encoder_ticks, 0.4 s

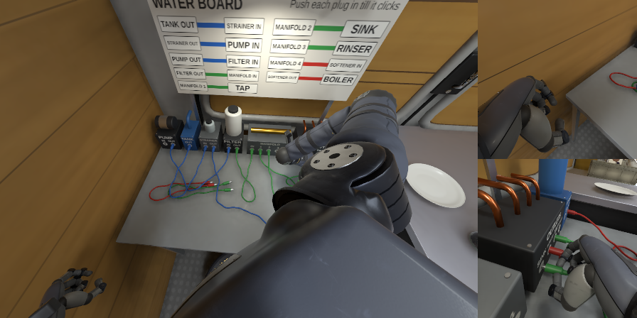R joints 43 79 -104 100 34 -84 -160, 235 -622 35, 22 -47 -86, -75 -64 15, 2, tips 17 34 105, 18 58 108, 6 45 63, -10 43 56, -22 42 51. L joints -32 37 5 139 23 -56 59, 368 242 152, 18 -46 -87, -93 -36 0, 14, tips 17 -27 106, 17 -67 108, 7 -43 75, -10 -40 66, -22 -39 59. Torso joints 802. Base. Head -43 54. Camera 102 -49 704, 43 -40 -81, -68 -73 0
2532,2950,867,3187,2438,1091,231,2,17,34,105,18,58,108,6,45,63,-10,43,56,-22,42,51,1683,2471,2102,3631,2312,1409,2719,14,17,-27,106,17,-67,108,7,-43,75,-10,-40,66,-22,-39,59,802,0,0,2048,1557,2666

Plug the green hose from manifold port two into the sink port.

2524,2954,863,3212,2420,1082,248,6,18,33,106,19,60,108,6,45,63,-10,43,56,-22,42,51,1680,2472,2104,3632,2314,1411,2719,14,17,-27,106,17,-66,108,7,-43,75,-10,-40,66,-21,-39,59,802,0,0,2048,1559,2666
